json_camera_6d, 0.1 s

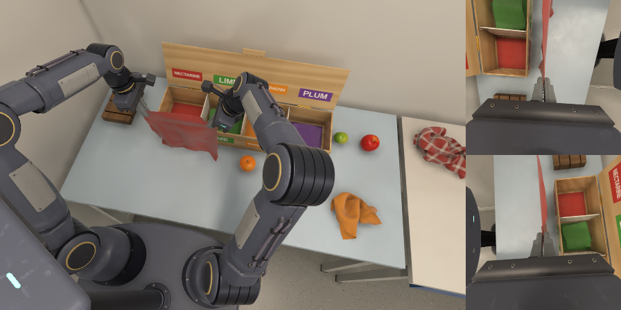R -66 -98 870, -49 28 83, 20 -89 42, 3. L -278 -137 888, 17 46 87, -20 88 -42, 2. Base. Camera 1003, 0 -43 -90
{"right": {"position": [-0.066, -0.098, 0.870], "rotation": [-0.849, -0.371, -0.377, 0.201, -0.885, 0.420], "gripper": 0.003}, "left": {"position": [-0.278, -0.137, 0.888], "rotation": [0.964, 0.104, -0.245, -0.203, 0.884, -0.422], "gripper": 0.002}, "base": [0.000, 0.000, 0.000]}

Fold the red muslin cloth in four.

{"right": {"position": [-0.067, -0.088, 0.876], "rotation": [-0.850, -0.365, -0.380, 0.193, -0.887, 0.420], "gripper": 0.005}, "left": {"position": [-0.280, -0.127, 0.894], "rotation": [0.964, 0.105, -0.244, -0.202, 0.884, -0.422], "gripper": 0.000}, "base": [0.000, 0.000, 0.000]}
